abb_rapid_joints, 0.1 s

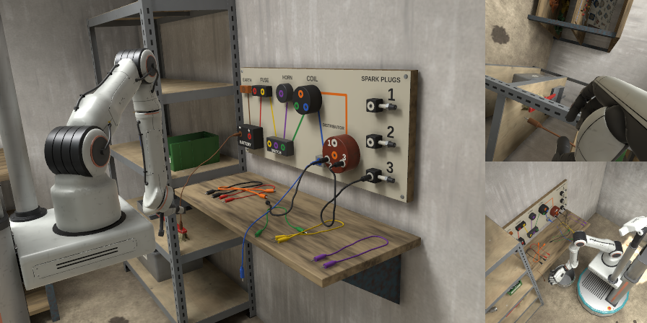R joints -42 54 126 132 78 80, 451 450 713, 79 41 -45, -50 86 -9, 17, tips 24 40 154, 24 94 156, 9 62 105, -14 57 93, -30 55 85. Torso joints 512. Base. Camera -118 -1049 1315, 49 83 -26, 85 -52 -7
MoveAbsJ [-42.0,54.3,126.1,131.6,78.2,80.4], vmax, fine, tool0;
g_MoveTo 17.1;
Set_thumb [24.2,39.6,154.4];
Set_index [24.1,94.2,156.3];
Set_middle [8.9,61.8,105.4];
Set_ring [-13.7,57.3,93.5];
Set_little [-30.3,55.5,84.7];
Set_torso [512.3];
Set_base [0.0,0.0,0.0];

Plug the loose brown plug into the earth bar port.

MoveAbsJ [-42.2,60.4,121.7,132.2,84.3,83.4], vmax, fine, tool0;
g_MoveTo 17.3;
Set_thumb [24.4,39.3,154.4];
Set_index [24.3,94.5,156.0];
Set_middle [8.7,62.1,105.9];
Set_ring [-13.7,57.2,93.4];
Set_little [-29.6,55.6,83.9];
Set_base [0.2,0.0,0.0];
